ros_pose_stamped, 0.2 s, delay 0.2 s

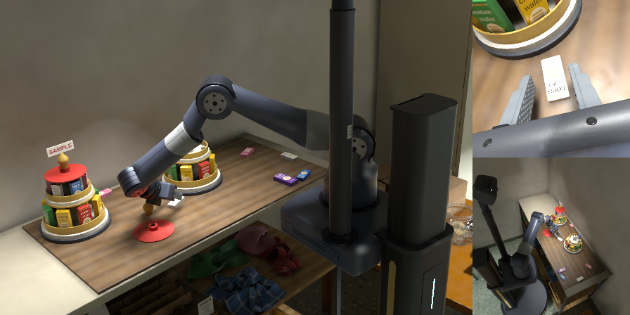R 505 314 53, 40 -69 -60, -86 -50 0, 42. Base. Camera -922 1008 890, 76 -50 -42, -57 -82 -6
pose: {position: {x: 0.5049, y: 0.3143, z: 0.0525}, orientation: {x: 0.776, y: -0.445, z: 0.388, w: 0.223}}
gripper: {position: 0.0420}
base: {forward: 0.0000, left: 0.0000, turn_left: 0.000}

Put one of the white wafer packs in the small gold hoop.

pose: {position: {x: 0.5045, y: 0.3146, z: 0.0504}, orientation: {x: 0.775, y: -0.447, z: 0.387, w: 0.222}}
base: {forward: 0.0000, left: 0.0001, turn_left: 0.000}
